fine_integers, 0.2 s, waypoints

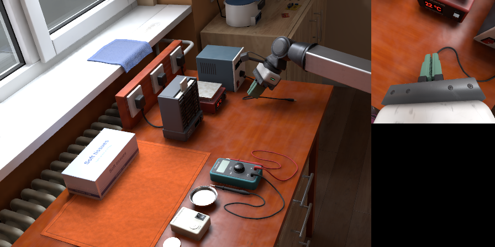R 1067 537 50, 12 59 -80, 98 -20 0, 3. Camera -109 1098 835, 80 -21 -56, -33 -94 -13
106724,53722,4977,-20492,-16737,-6857,262

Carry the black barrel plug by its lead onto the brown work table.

106740,54167,3765,-20837,-17009,-6362,9
